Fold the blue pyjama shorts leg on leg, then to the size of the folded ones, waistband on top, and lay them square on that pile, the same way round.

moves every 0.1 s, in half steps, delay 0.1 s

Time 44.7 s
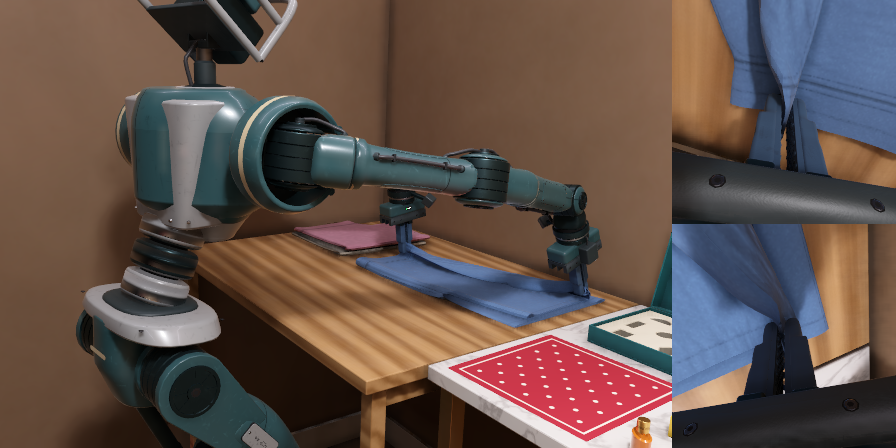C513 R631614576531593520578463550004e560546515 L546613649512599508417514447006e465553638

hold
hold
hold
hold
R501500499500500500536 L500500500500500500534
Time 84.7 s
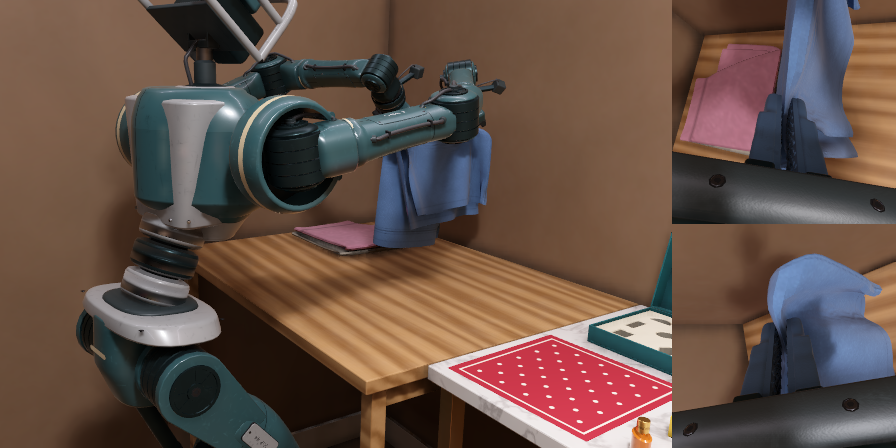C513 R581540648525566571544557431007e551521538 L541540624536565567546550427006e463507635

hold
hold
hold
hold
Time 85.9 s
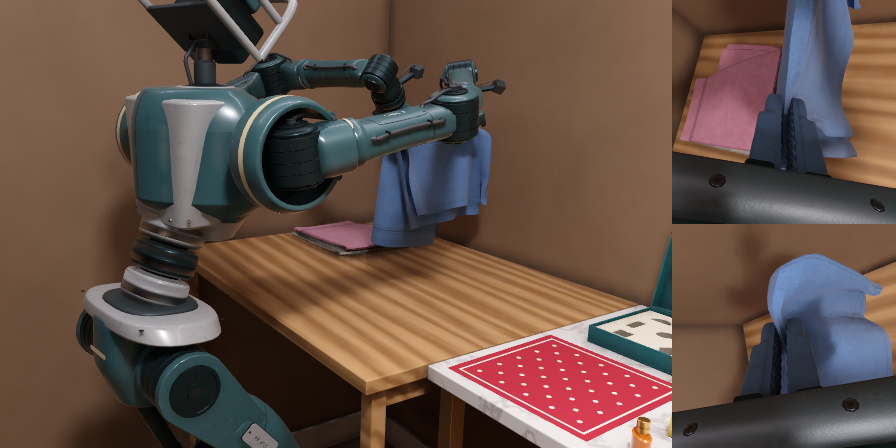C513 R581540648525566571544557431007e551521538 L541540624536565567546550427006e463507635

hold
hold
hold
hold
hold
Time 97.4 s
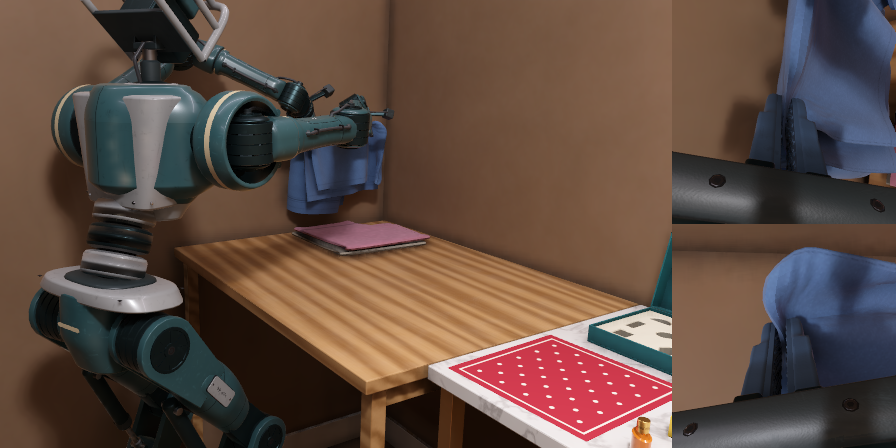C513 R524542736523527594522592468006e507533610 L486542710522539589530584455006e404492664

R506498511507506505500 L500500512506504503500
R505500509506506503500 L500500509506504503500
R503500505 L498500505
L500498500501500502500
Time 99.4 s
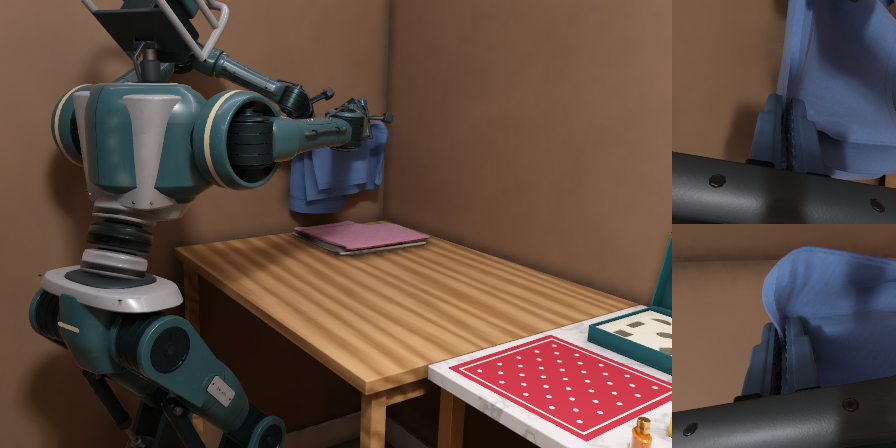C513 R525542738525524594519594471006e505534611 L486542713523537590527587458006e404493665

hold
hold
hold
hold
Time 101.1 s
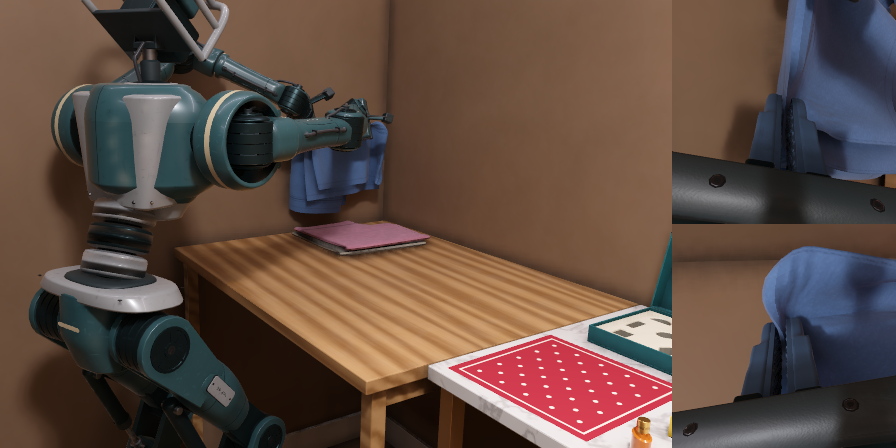C513 R525544738525524594519594471006e505535611 L486543713523537590527587458006e404495666

R502528499 L498528496
R500528500 L498528496
R501530502499502498500 L499530498
R502528499496502497500 L499530498
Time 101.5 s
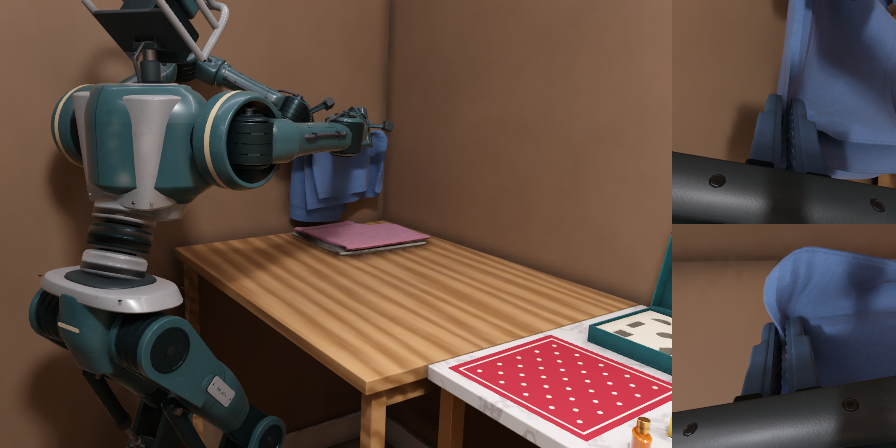C513 R525550738525525594519593470006e504538611 L486550712524537590527587458006e405499669

R503526496 L500528496
R506526494497500499500 L502526492
R507524492496500497500 L505524488499500498500
R509522488496500497500 L506522485
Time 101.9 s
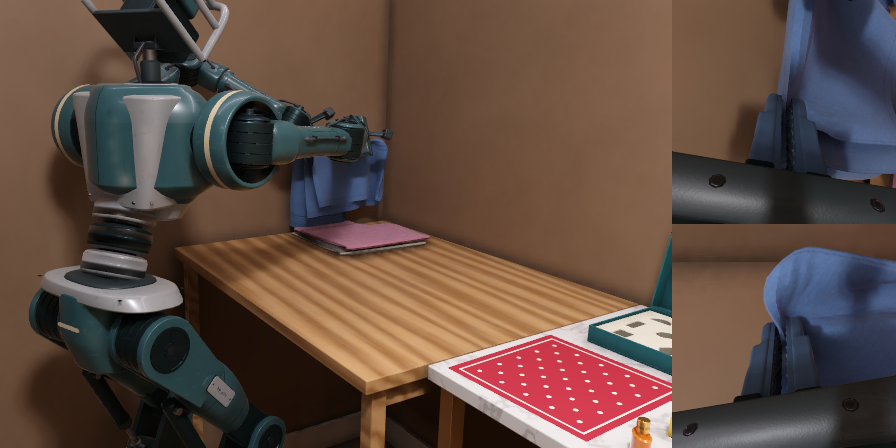C513 R525555737526526593520593468006e505540611 L487555712524537590527587458006e407502669

R511522487496498497500 L508522485497500499500
R511522487496498497500 L508522486497500499500
R511522487496500497500 L508522485497500499500
R511522487496500497500 L508522485497500499500
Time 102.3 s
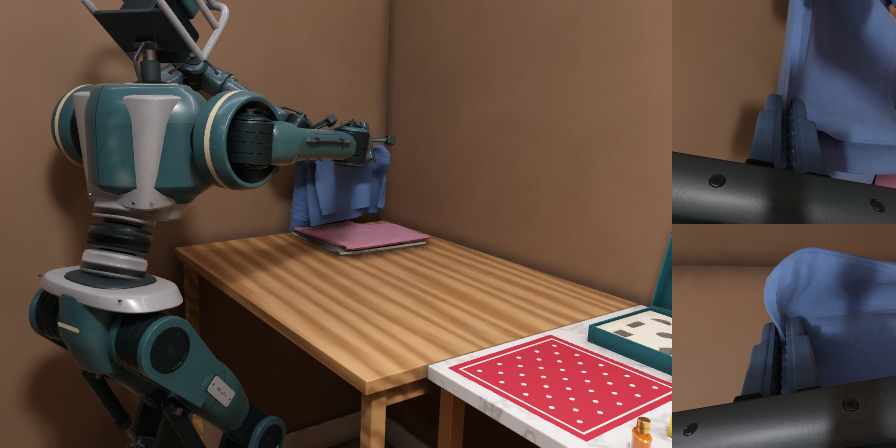C513 R527560734525529592522591466006e508542608 L488560709524538589528585456006e409505669

R508522486496500497500 L508522485498502496500e512506493
R510522485496500497500e514498492 L508522485
R509520488496500497500e511496494 L508520485497500499500
R507512492e507502496 L504514491
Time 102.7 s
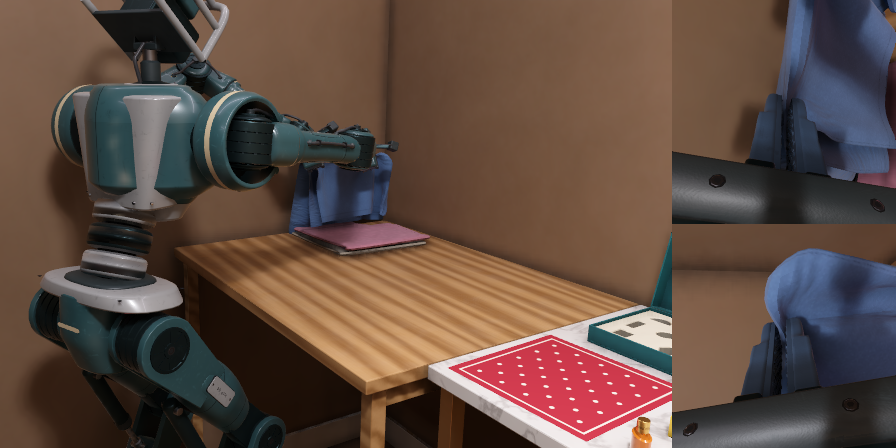C513 R529565731525531592524590463006e511543606 L490565706526538589529584455006e411506668

Re503504501
hold
hold
hold
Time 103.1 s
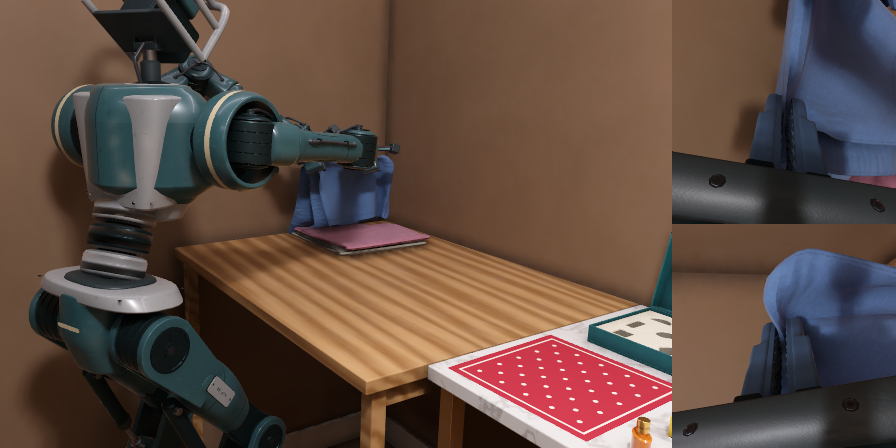C513 R530567730525531592525589463006e512544605 L491566705526539588530584454006e412508668

hold
hold
hold
L499498498
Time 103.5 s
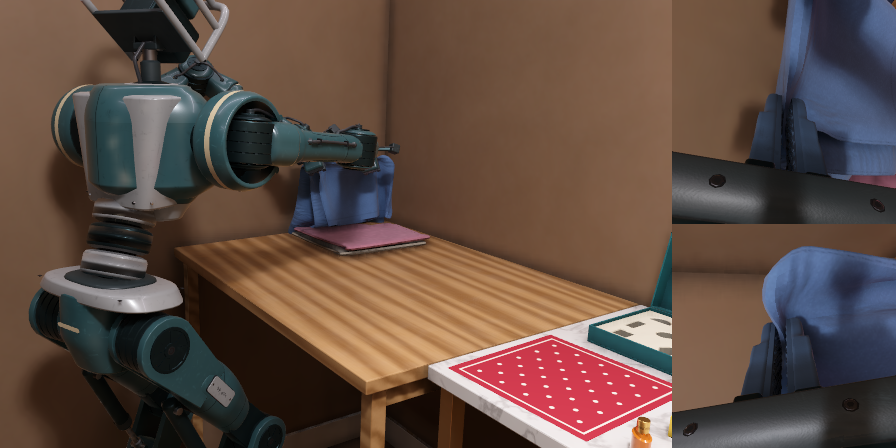C513 R530567730525531591525589462006e512544605 L491566705526539588529584454006e412508668

hold
hold
hold
hold
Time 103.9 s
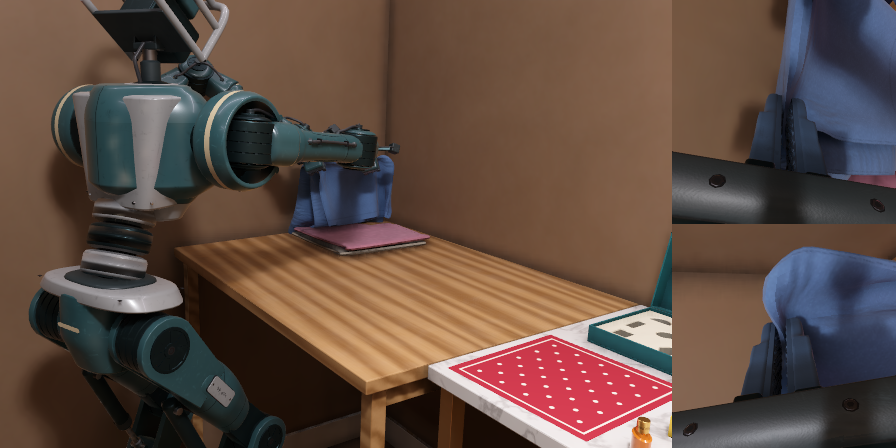C513 R530567730525531592525589462006e512544605 L491566705526539588529584454006e412507668

hold
hold
hold
hold
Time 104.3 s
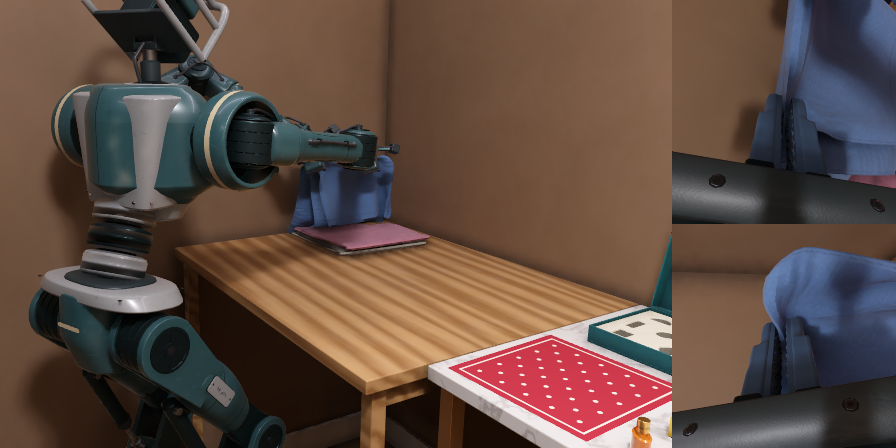C513 R530567730525531591525589462006e512544605 L491566705526539588529584454006e412507668

hold
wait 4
R504504498497500499500 L500506496
R505510497 L503512494499500498500
R506514494497500499500 L505514493
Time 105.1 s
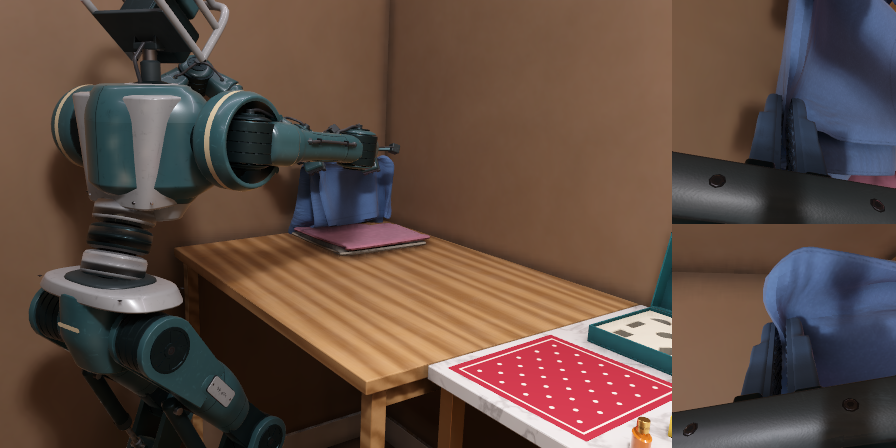C513 R530567730525532591525589462006e512544605 L491567705526539588530584454006e413508668

R506516494497500499500 L502514492497500499500
R504514495496500497500 L502514492
R506514494496500497500 L503514494497500499500
R507514492496500497500 L504514491
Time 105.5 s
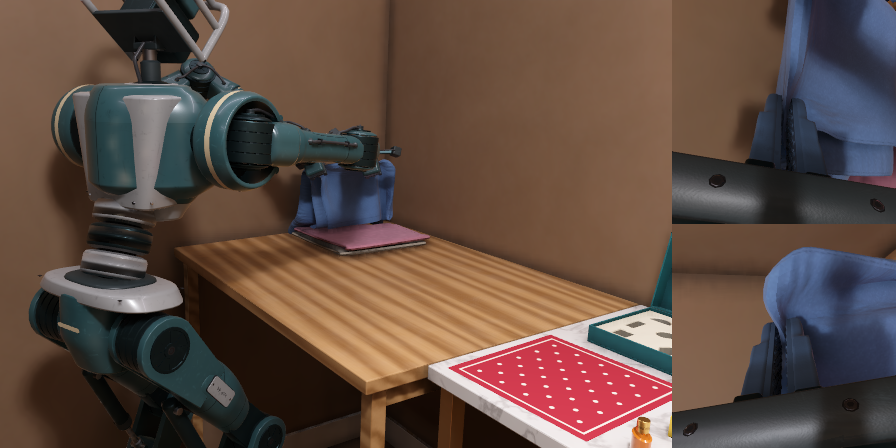C513 R531570729525534591526588460006e513544604 L492570704526541588530583453006e414510668

R509514491496500497500 L505514488499500498500
R511512487495500498500 L508512486496500497500
R513510482495498498500 L511512483
R515508481496498497500 L511510478496500497500
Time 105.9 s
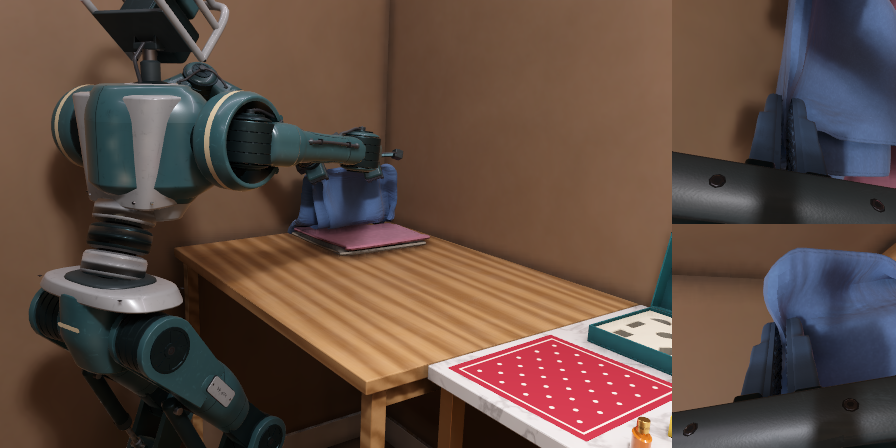C513 R532573727525537590527586457006e514545603 L493573702527542587531581451006e415512667

R515510478494500497500 L513510477496500497500
R515512478494500497500 L513510477496500497500
R515510478494500497500 L514510476496500497500
R517510477494500497500 L514508476496500497500
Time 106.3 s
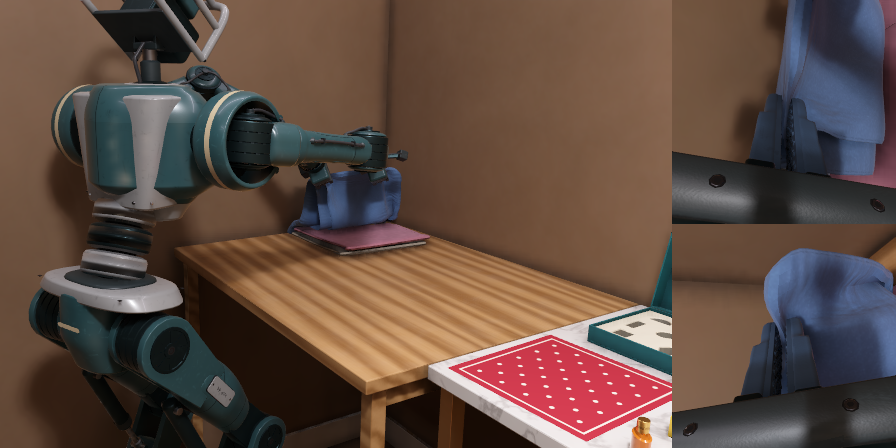C513 R535575722525540588530584454006e519544598 L496575696528544585533579449006e418514666

R515510478494498497500 L513508477496500497500
R515510478494498497500 L513510477496500497500
R515512478 L514512476496500497500
R515514478495500498500 L513514477496500497500e508520498
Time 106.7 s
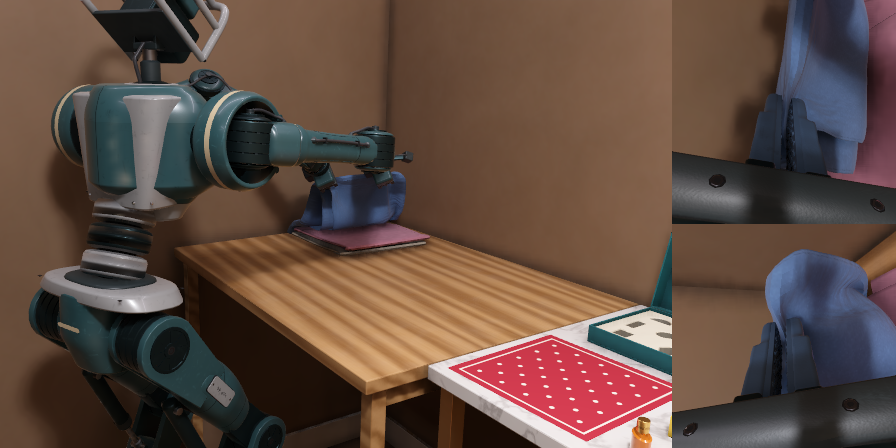C513 R539577717525543587532581450006e522544594 L499577692529545584535577447006e421517664

R514516479494500497500 L511516478496500497500e505524502
R513516482494500497500 L510516481496500497500
R513518482495500498500 L514516479496500497500
R515518481496498497500 L514518479496500497500
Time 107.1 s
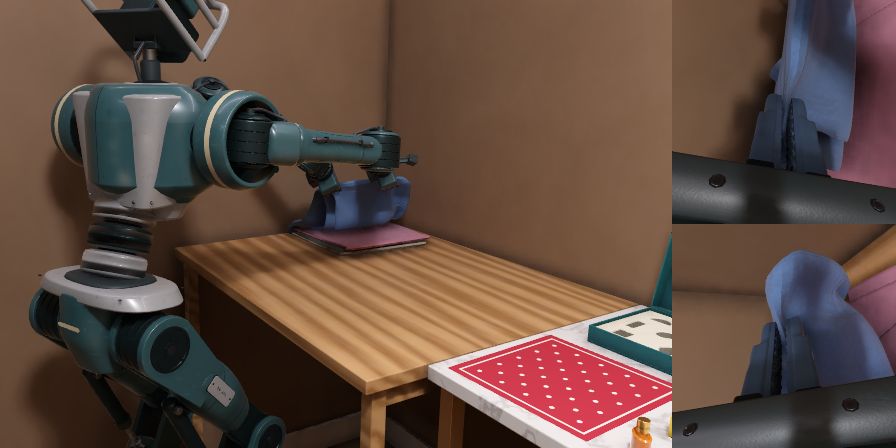C513 R541580713525546585533578448006e524543592 L502580688530547583536575445006e422520664

R515518481495498496500 L512518480496502497490
R513518482494500497500 L511518478495502498500
R515518481494500497500 L512516480e505524497
R514518479495500498500 L512516480496500497500e507526496
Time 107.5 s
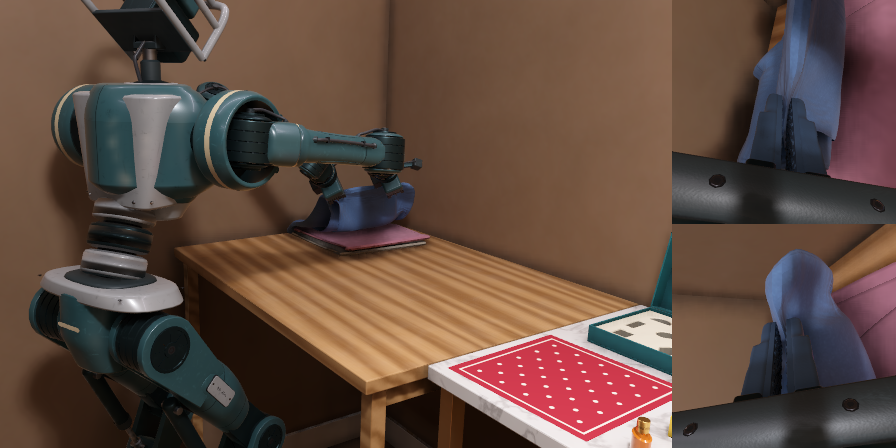C513 R544585708525549583536575445006e526544588 L505584683531549581537572442005e425525662

R513518482495500498500 L512518480496500497500e505528497
R513518482496500497500 L512518480496500497500e508524493
R513518482496500497500 L510520481496500497500e510518490
R513520482495500498500 L510520481496500497500e509512488
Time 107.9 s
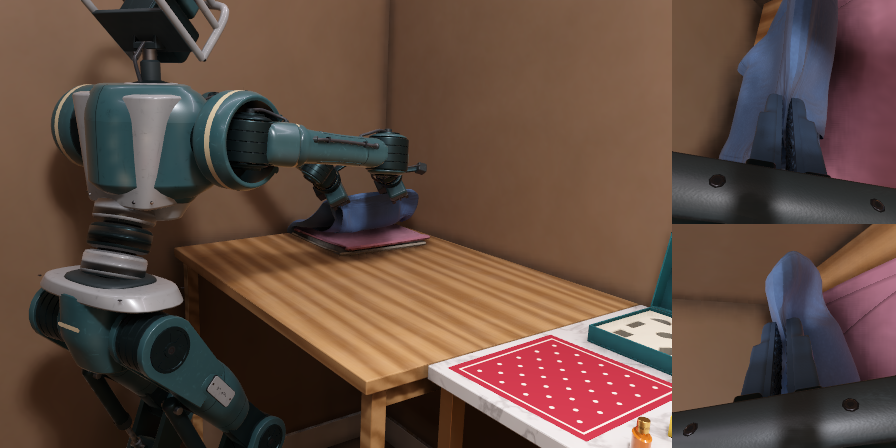C513 R547589704526551582537573443006e528545585 L508588679532551580539570440005e426530660

R512518484495498498500e504494495 L509520484496500497500e508514489
R510520485496498497500 L509520484496500497500e509518491
R510520485496500497500 L509520484496500497500e506524494
R509526484495500498500 L509524484e502530495
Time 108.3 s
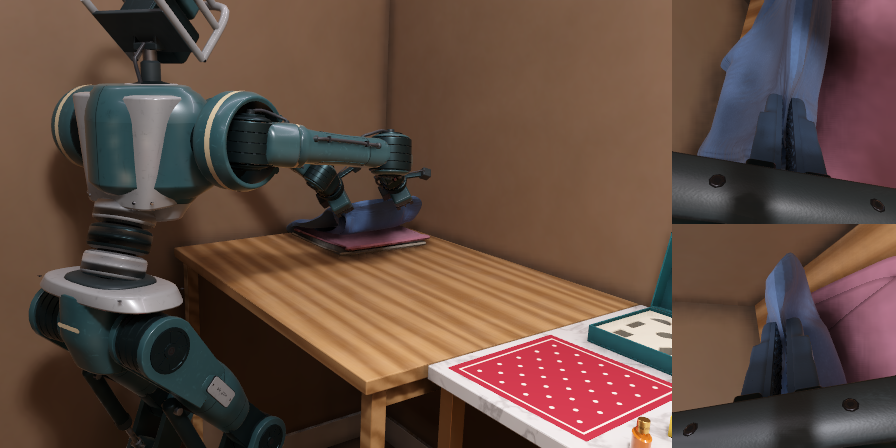C513 R549593700526554580539571441006e529545583 L510593675533552579540568438005e428534658

R510520485495500498500 L509522484497500499500e502532495
R510520485496500497500 L508522482496500497500
R512522484496500497500 L509522484496502497500
R510520485495498498500 L509522484496502497500e502524492
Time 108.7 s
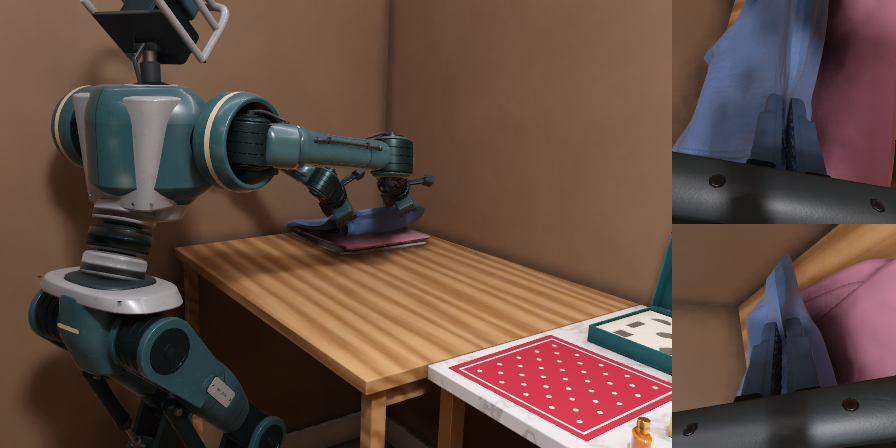C513 R551597697526556579540568438006e529546582 L512597672534553578541566437005e429539657

R509520488495498498500 L508520485e499532494
R508518489 L506518485496500497500e504522491
R508518489497500499500 L507518487
R507514492496500500500 L505514488496500497500
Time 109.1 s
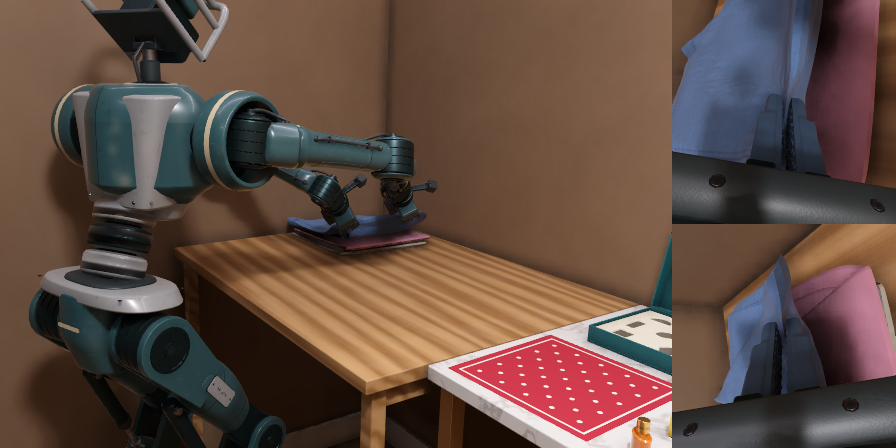C513 R553602695526558577541566437006e530546581 L514601669535554576542564436005e430545655

R507514492495498498500 L504514491
R507512492 L504514491
R507512492497500499500 L505514488497502499500
R504508495
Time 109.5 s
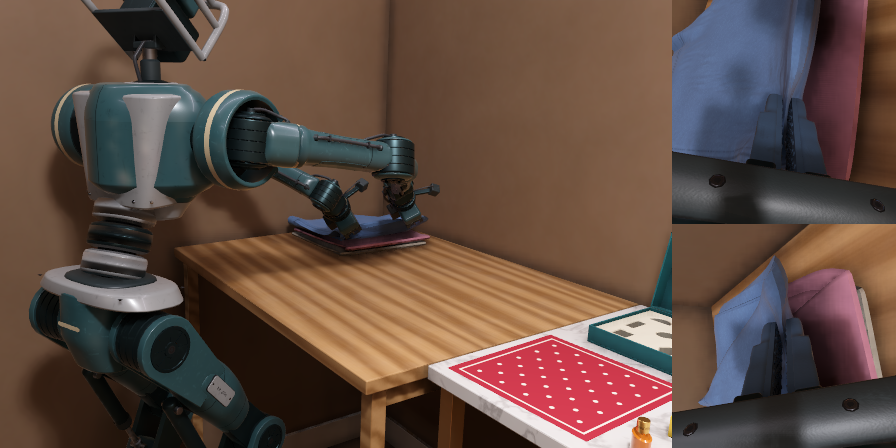C513 R554605692525560576542564435006e530546580 L515605667536554576542563435005e431547652

L501504497
hold
hold
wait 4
R501502497 L502502495
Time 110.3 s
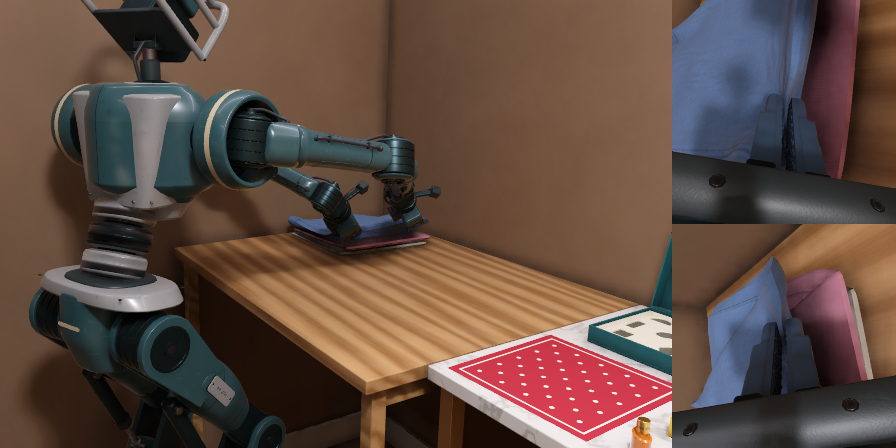C513 R555605692525561575542563435006e530546581 L515605667537555575542562434005e431548652

R501502493501500502500 L501502490e499510498
R503502489 L500502488500500500500e499516498
R503502489501498502500 L501502486e500514496
R502500487501498502500 L501504486
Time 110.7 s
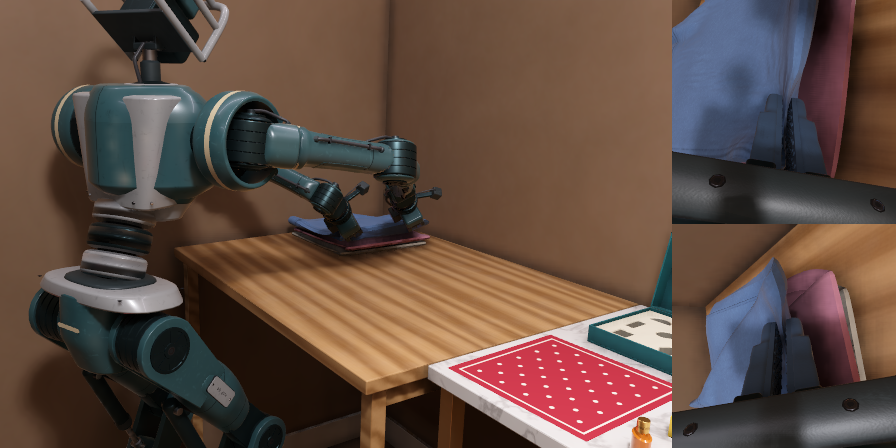C513 R555606690524560576542564436006e531547578 L516605665537554575542563434005e431550652

R502500487501500502500 L501502486500500500500
R503502489501500502500 L501502486
R502502492 L502502487
R502502495501500502500 L502502492498500501500
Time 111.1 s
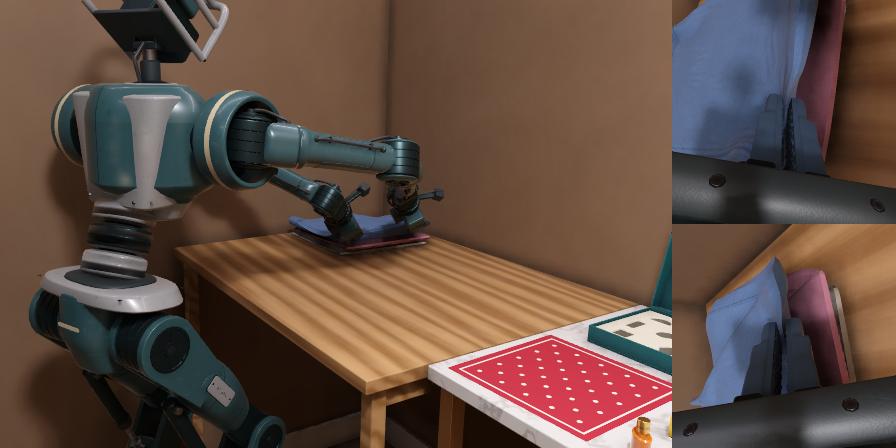C513 R555606688523560577541565436006e532547576 L516606663537554576542563435005e432551650

hold
R500500500
hold
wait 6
R500500500500500500534 L499502498500500500535
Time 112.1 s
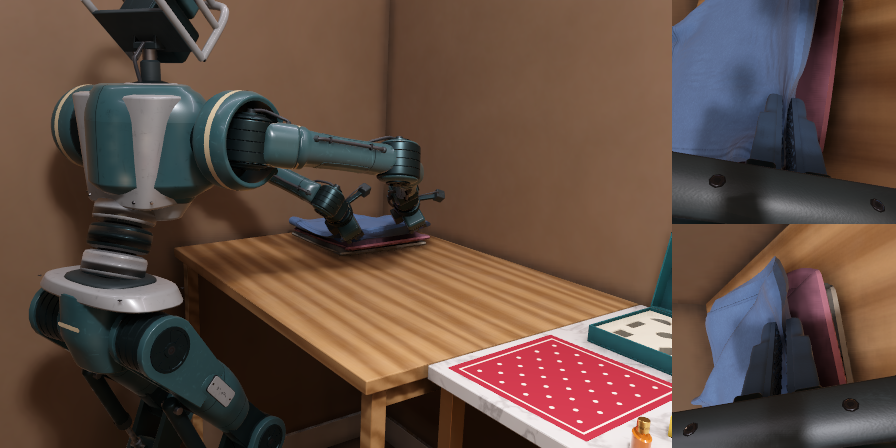C513 R555606687523560577541566437006e532547575 L516606662536554576542563435005e432551650

hold
hold
L500500500
hold
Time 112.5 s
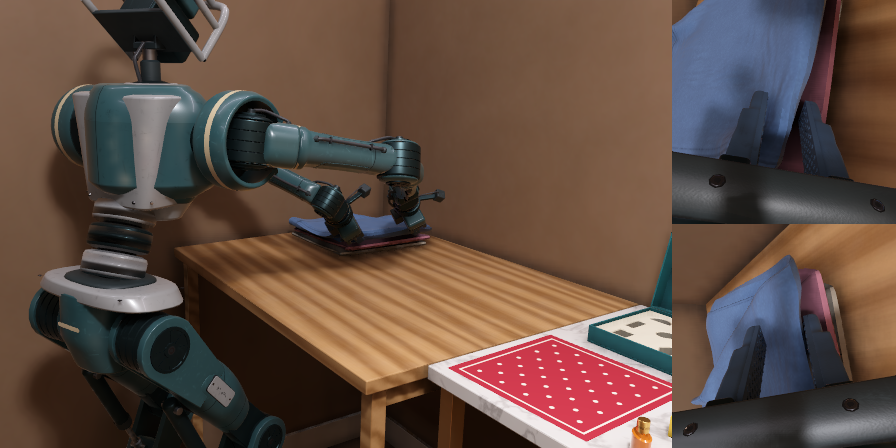C513 R555606687523560577541566437040e532547575 L516606662536554576542563435035e432551650

hold
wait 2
R500498500 L501502497
R501496497 L500500496
R501496497 L500498496
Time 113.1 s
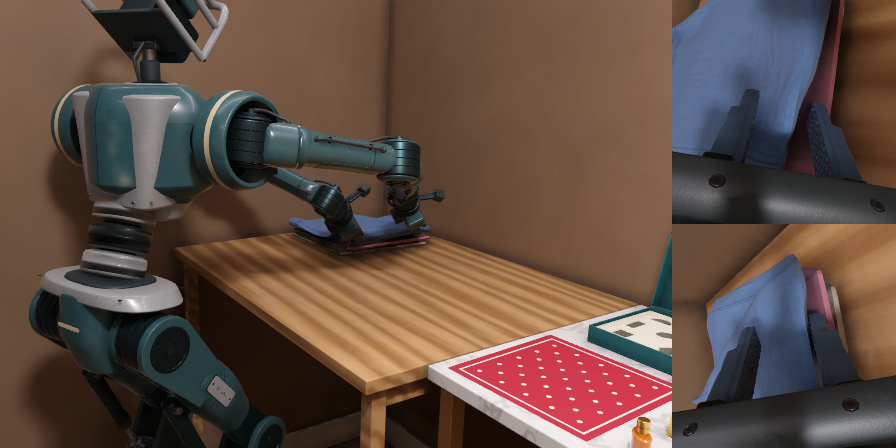C513 R555606687522560577541566437040e532546575 L516605662536554576542563435040e432551650

R498496496 L500496496
R499496498 L499494498
R499496498
hold
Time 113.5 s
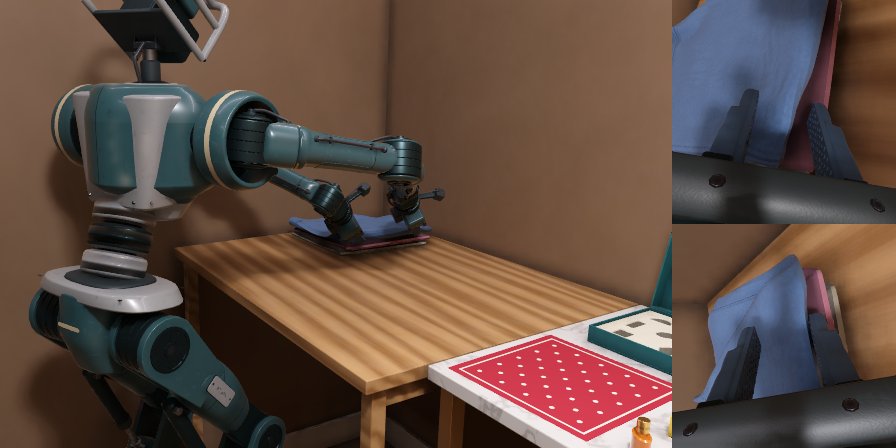C513 R555605687523560577541566437040e532546574 L516605661536554576542563435040e432550650

hold
R502500499500500500520 L500498500500500500520
R501494490 L498494492
R501486481 L497488481
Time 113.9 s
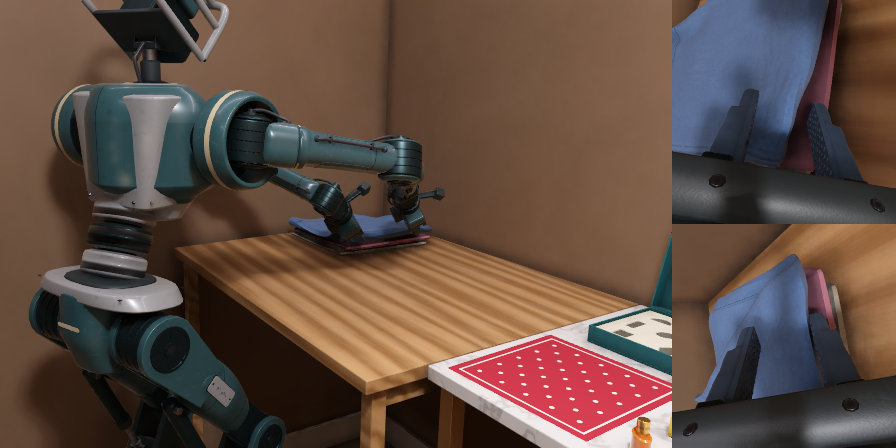C513 R555605687522560577541566437046e533546574 L516605661536554576542563435044e432550650

R501482477 L496486475
R501482477 L496486475
R501484477 L494486476
R501484477 L494486476
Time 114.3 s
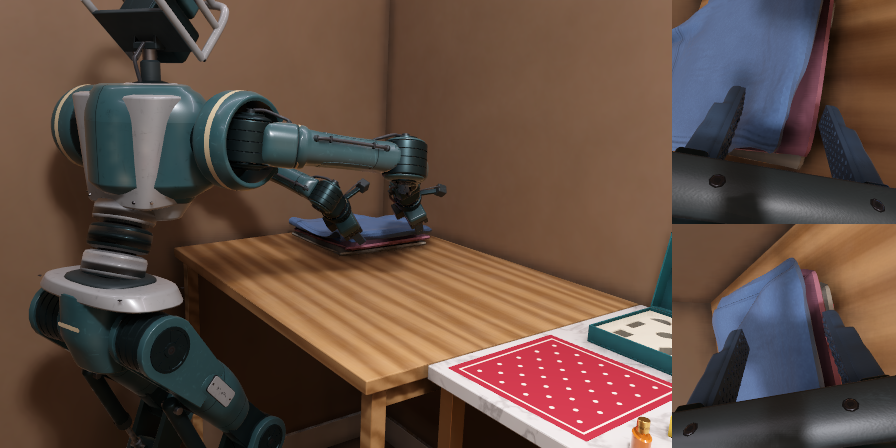C513 R555601682523560577541566437060e535544569 L515602657536554576542563435060e432549649

R500482479498500501500e507480480 L495486478497500499500
R498480480497500504500 L493486479496498500500
R495476482498500505500 L487484484495494498500
R493474483497502506500 L484484484492492498500
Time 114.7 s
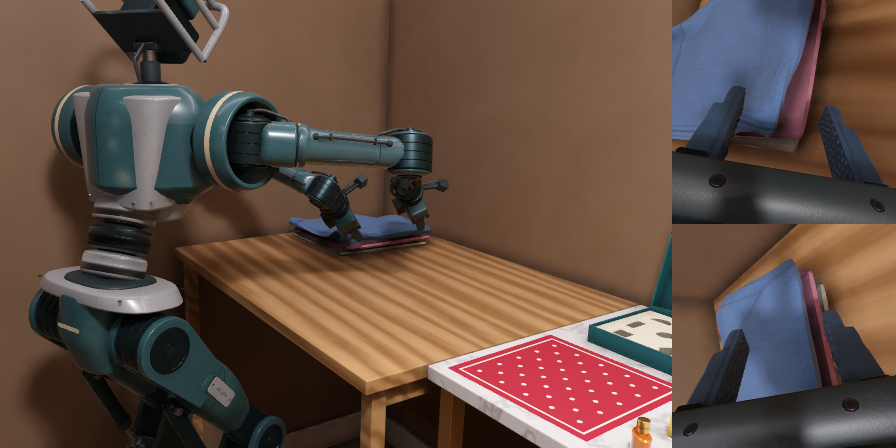C513 R555597677522561576540566436060e536541564 L513599652536555575543562434060e433548649

R492470486496502509500 L481484485489490497500
R491468487497502511500 L481484485486490496500e493486513
R492468486497504511500 L480484488486490496500e495488512
R490468485495504512500 L480484488486490496500
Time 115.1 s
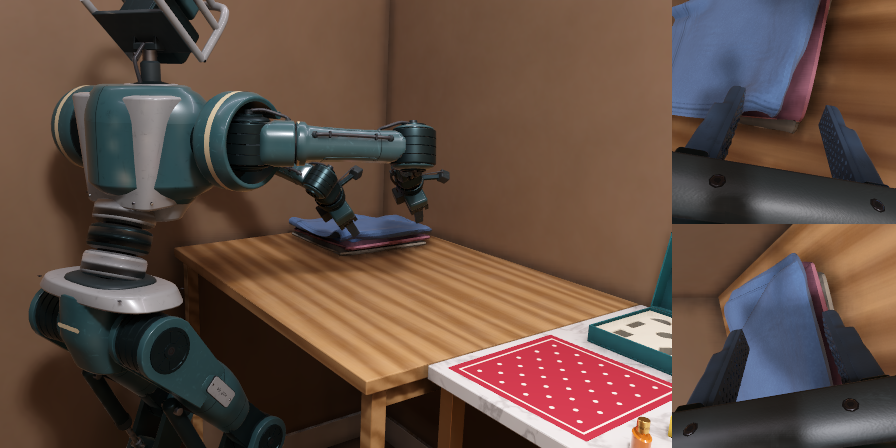C513 R554591674519564575534567434060e537537560 L509595648533561573548555432060e432546651

R491468487495504512500 L479486486486490496500
R491468487495504512500 L479484486487488498500
R491468487496502509500 L480484488487488498500
R490468485496502509500 L480484488486490496500
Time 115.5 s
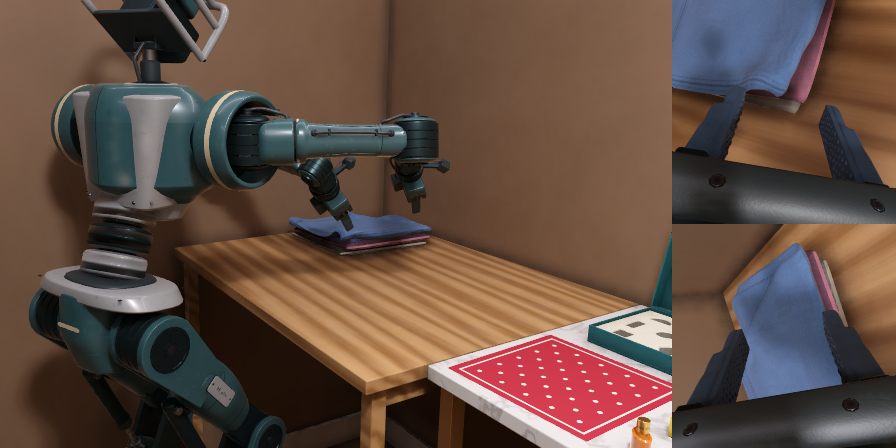C513 R552583670516568572525567430060e538533557 L504591645528568568556546431060e430545654

R491468487495504512500 L479486486486490496500
R491468487495504512500 L479486486486490496500
R491470487497502511500 L480484488488488495500
R491468487497502511500 L479484486487488498500
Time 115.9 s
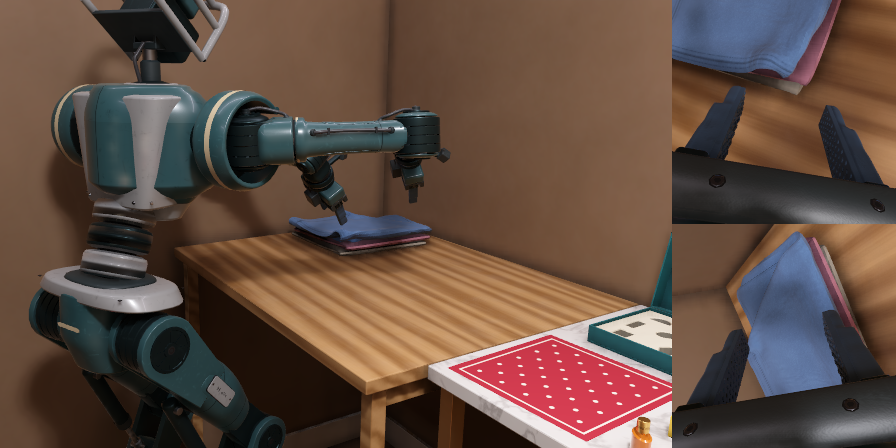C513 R549576667512571569518567428060e538530554 L500588642525573563563537432060e428546657

R491468487495504512500 L479484486487490498500e496486509
R491470487496504509500 L480486488489490497500e495474512
R495482491498502505500 L489490492492494498500e496480509
Re500494500
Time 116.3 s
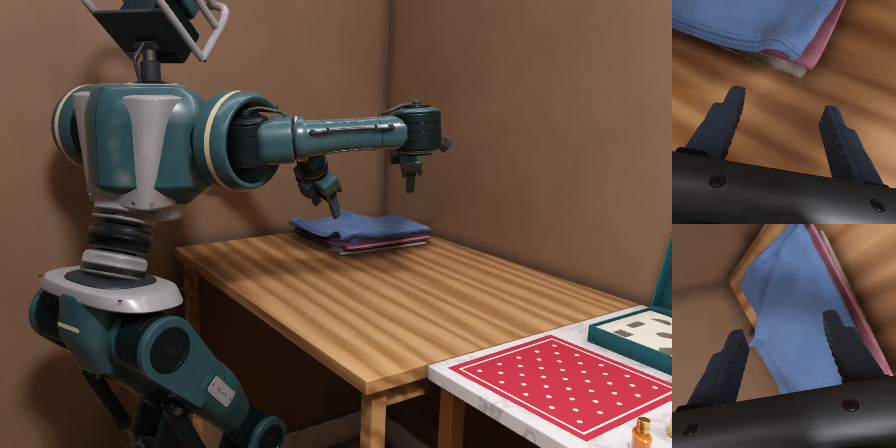C513 R547570665508574567512566426060e538528553 L495585640523578559569530434060e427543658

hold
hold
hold
hold
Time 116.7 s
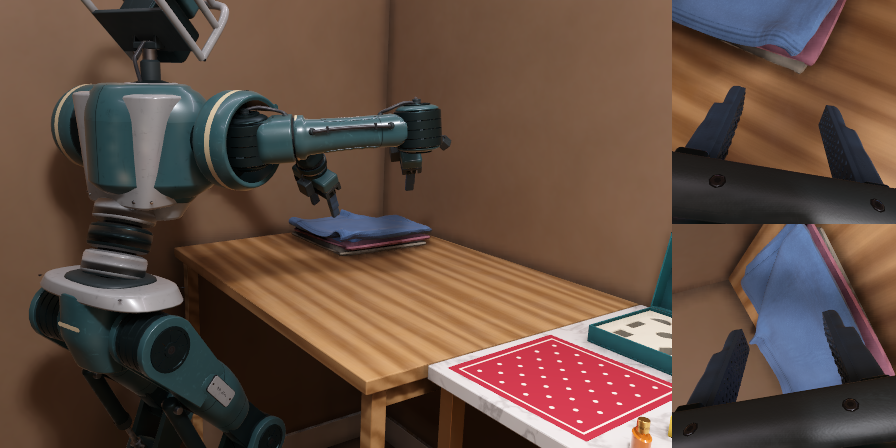C513 R547569664508574567511566426060e538528553 L495584640522579558569529434060e427542659

L504504516498502501460
L509508529496504502460
L512510534494504501460
L512510534494502501462
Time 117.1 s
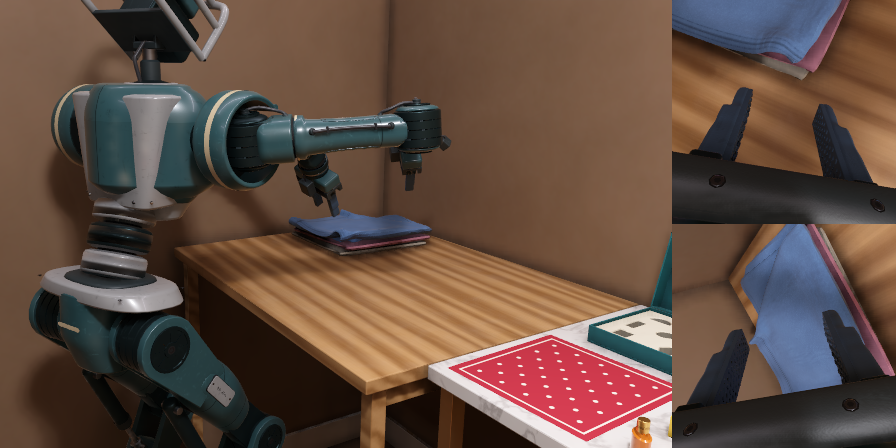C513 R547569664508574567511566426060e538528552 L497586645523580555567528432041e425542661

L512510534494504501500
L512510534494504501500
L513510532495504503500
L513512532495504503500
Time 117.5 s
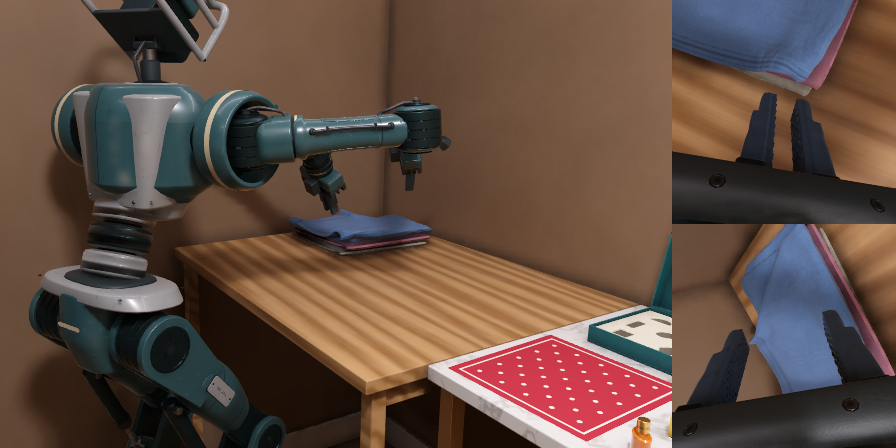C513 R547569664508574567511566426060e538528552 L499588651523583551565526429012e423543663

L512512534494504501500
L510510535494504501500
L511508533495504503500
L513510532495504503500
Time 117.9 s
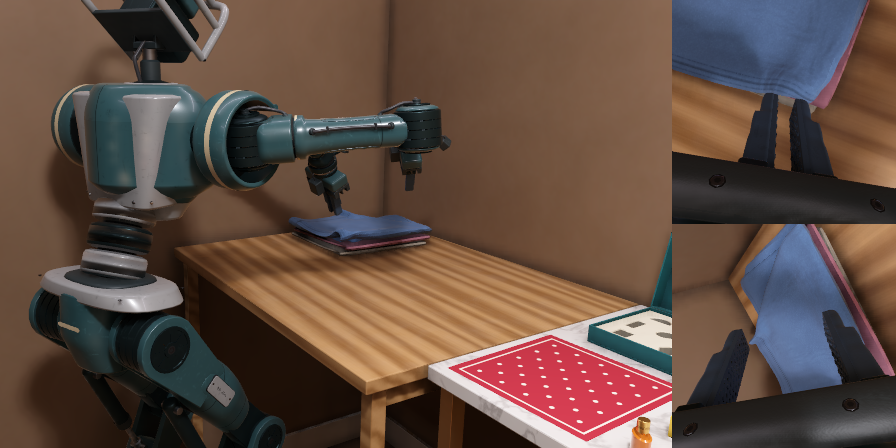C513 R547569664508574567511566426060e538528552 L502590659522586546562524426012e421544665

L514510534494504501500
L512510534
L509512529496502500500
L508514523495504503500
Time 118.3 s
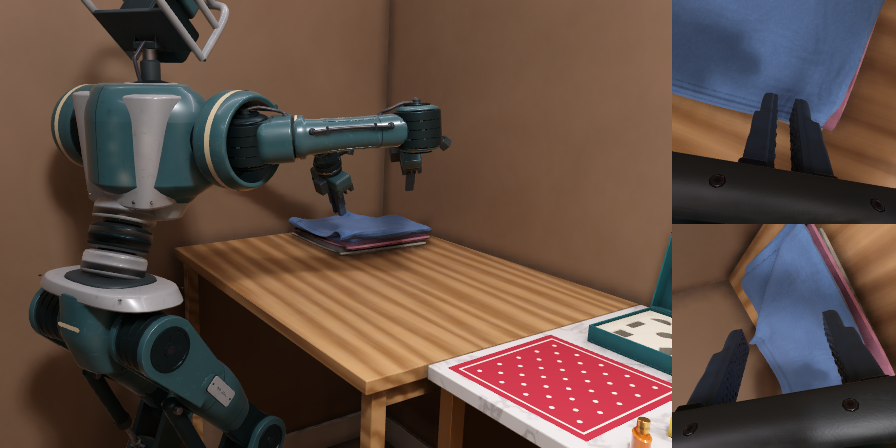C513 R547569664508574567511566426060e538528552 L505592666522587543561522424012e421545666

L507516517
L507518510
L505520504
L503522501
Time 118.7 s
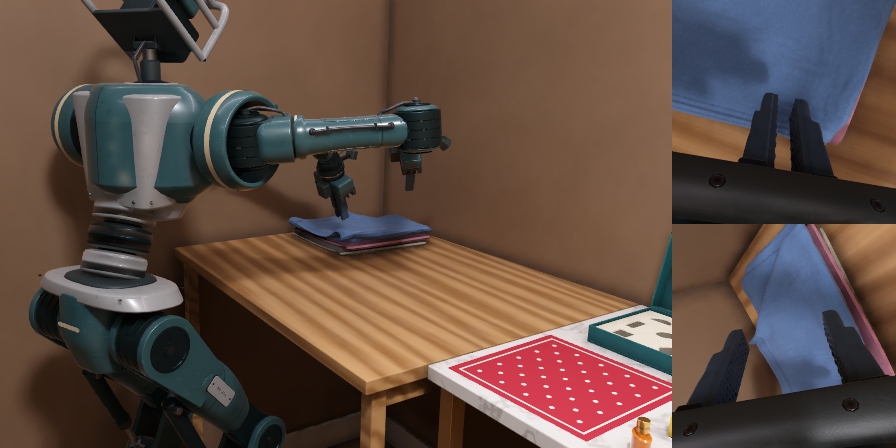C513 R547569664508574567511566426060e538528552 L506596669522589541559521422012e421547665

L504522498
L504522498
hold
L500504500
